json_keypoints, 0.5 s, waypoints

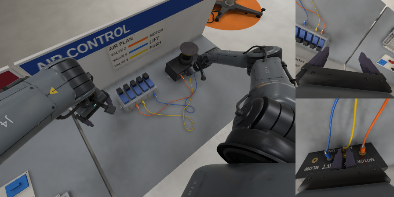R 319 -733 55, 32 -11 -94, 31 95 0, 13. L 455 -86 397, 0 0 -100, 0 100 0, 94. Base. Camera 197 -50 896, 26 -35 -90, -80 -59 0
{"right": {"points": [281.0, -720.6, 168.6, 313.8, -748.9, 55.5, 324.0, -718.0, 55.4]}, "left": {"points": [455.2, -86.2, 516.5, 455.3, -29.2, 396.5, 455.2, -143.2, 396.5]}, "base": [0.0, 0.0, 0.000]}

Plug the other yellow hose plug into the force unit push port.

{"right": {"points": [279.8, -720.1, 168.7, 310.8, -754.7, 55.7, 325.2, -711.3, 55.6]}, "base": [-0.2, 0.1, -0.001]}
